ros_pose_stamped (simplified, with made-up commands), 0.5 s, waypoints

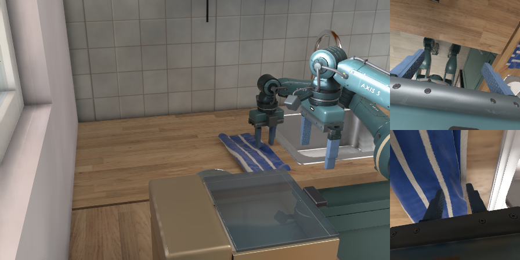R 348 -539 36, 0 1 -100, -98 -18 0, 42. L 408 -82 238, 0 0 -100, 0 -100 0, 110. Camera 867 710 687, -19 -89 -41, -98 21 0
right_pose: {position: {x: 0.3477, y: -0.5387, z: 0.0355}, orientation: {x: -0.768, y: 0.640, z: 0.001, w: 0.003}}
right_gripper: {position: 0.0421}
left_pose: {position: {x: 0.4083, y: -0.0822, z: 0.2383}, orientation: {x: 1.000, y: 0.000, z: 0.000, w: 0.000}}
left_gripper: {position: 0.1100}

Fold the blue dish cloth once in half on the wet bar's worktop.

right_pose: {position: {x: 0.3477, y: -0.5387, z: 0.0175}, orientation: {x: -0.768, y: 0.640, z: 0.001, w: 0.003}}
left_pose: {position: {x: 0.4082, y: -0.0823, z: 0.2385}, orientation: {x: 1.000, y: 0.000, z: 0.000, w: 0.000}}
